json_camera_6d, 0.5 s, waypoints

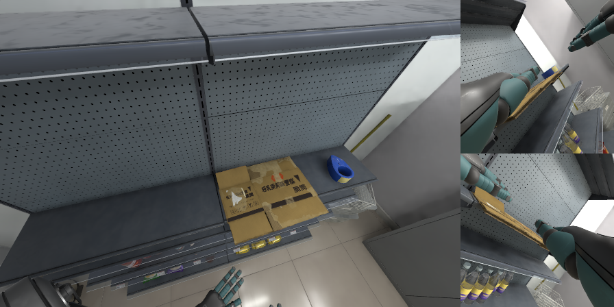R 125 594 513, 21 9 97, 25 -97 4, 28, tips 55 104 74, 26 141 100, 5 154 102, -17 145 98. L -12 517 573, 45 19 87, -57 81 12, 28, tips 56 -104 74, 27 -140 101, 5 -154 102, -17 -142 101. Base. Head 31 49. Camera 1921, 0 -65 -76
{"right": {"position": [0.125, 0.594, 0.513], "rotation": [-0.945, -0.241, 0.221, 0.255, -0.966, 0.035], "gripper": 0.028, "thumb": [0.055, 0.104, 0.074], "index": [0.026, 0.141, 0.100], "middle": [0.005, 0.154, 0.102], "ring": [-0.017, 0.145, 0.098]}, "left": {"position": [-0.012, 0.517, 0.573], "rotation": [0.685, 0.553, -0.474, -0.571, 0.812, 0.122], "gripper": 0.028, "thumb": [0.056, -0.104, 0.074], "index": [0.027, -0.140, 0.101], "middle": [0.005, -0.154, 0.102], "ring": [-0.017, -0.142, 0.101]}, "base": [0.000, 0.000, 0.000], "head": [0.541, 0.862]}

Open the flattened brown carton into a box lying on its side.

{"right": {"position": [0.125, 0.594, 0.512], "rotation": [-0.945, -0.241, 0.220, 0.255, -0.966, 0.037], "gripper": 0.029, "thumb": [0.055, 0.104, 0.074], "index": [0.027, 0.143, 0.097], "middle": [0.005, 0.154, 0.102], "ring": [-0.017, 0.145, 0.098]}, "left": {"position": [-0.012, 0.518, 0.572], "rotation": [0.685, 0.553, -0.473, -0.571, 0.812, 0.122], "gripper": 0.028, "thumb": [0.056, -0.104, 0.074], "index": [0.027, -0.142, 0.098], "middle": [0.005, -0.153, 0.102], "ring": [-0.017, -0.145, 0.097]}, "base": [0.094, -0.091, 0.319], "head": [0.541, 0.862]}
